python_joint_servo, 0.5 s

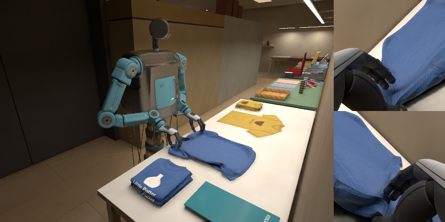R joints -8 33 -58 122 -49 -67 76, 293 -120 828, 33 0 -94, 94 0 33, 41, tips 15 19 124, 21 75 125, 4 75 125. L joints -16 32 -49 124 -48 -60 73, 292 140 828, 33 0 -94, -94 0 -33, 41, tips 15 -19 124, 21 -75 125, 4 -74 125. Torso joints 380. Base. Camera 900 -929 1413, -60 72 -34, 77 64 -1
right.servo_j([-0.144, 0.570, -1.018, 2.135, -0.849, -1.165, 1.332])
right.gripper.move(0.041)
right.move_thumb(0.015, 0.019, 0.124)
right.move_index(0.021, 0.075, 0.125)
right.move_middle(0.004, 0.075, 0.125)
left.servo_j([-0.273, 0.567, -0.855, 2.159, -0.846, -1.044, 1.269])
left.gripper.move(0.041)
left.move_thumb(0.015, -0.019, 0.124)
left.move_index(0.021, -0.075, 0.125)
left.move_middle(0.004, -0.074, 0.125)
torso.move(0.380)
base.move(0.000, 0.000, 0.000)

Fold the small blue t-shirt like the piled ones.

right.servo_j([-0.034, 0.596, -0.956, 2.354, -0.442, -1.385, 1.054])
left.servo_j([-0.153, 0.606, -0.807, 2.377, -0.415, -1.294, 0.969])
